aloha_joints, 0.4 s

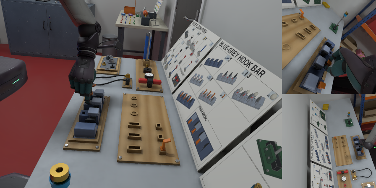R joints -48 33 0 115 -35 62 149, 353 171 51, 0 -2 -100, 23 -97 2, 0, tips 15 37 124, 16 59 125, 7 45 63, -10 43 56, -22 42 51. Torso joints 629. Camera 626 -427 424, -14 87 -47, 97 21 10
[-0.836, 0.571, 0.002, 2.001, -0.609, 1.079, 2.609, 0.00, 0.015, 0.037, 0.124, 0.016, 0.059, 0.125, 0.007, 0.045, 0.063, -0.010, 0.043, 0.056, -0.022, 0.042, 0.051, 0.629]

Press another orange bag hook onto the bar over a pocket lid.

[-0.836, 0.571, 0.002, 1.999, -0.605, 1.084, 2.601, 0.00, 0.016, 0.037, 0.124, 0.016, 0.058, 0.125, 0.007, 0.044, 0.064, -0.010, 0.043, 0.056, -0.022, 0.042, 0.051, 0.628]
